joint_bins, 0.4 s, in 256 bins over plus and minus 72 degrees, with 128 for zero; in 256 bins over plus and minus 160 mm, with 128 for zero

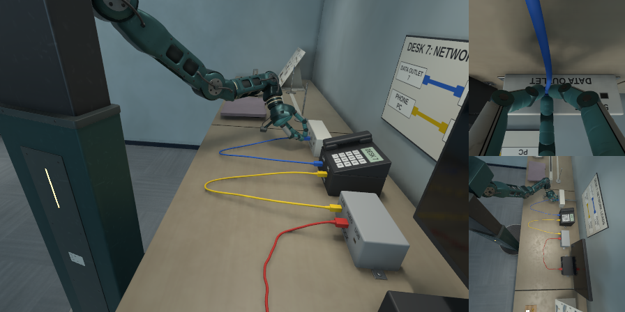R joints 34 43 51 -41 -99 -9, 494 -444 50, 19 -70 -68, 93 -10 36, 6, tips 0 -12 153, 10 6 153, -9 5 152. Torso joints 622. Base. Camera -477 -518 434, 84 30 -46, 35 -94 3

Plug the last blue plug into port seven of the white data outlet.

130 134 115 129 134 131 0 128 128 128 128 128 128 128 128 128 128 128 128 128
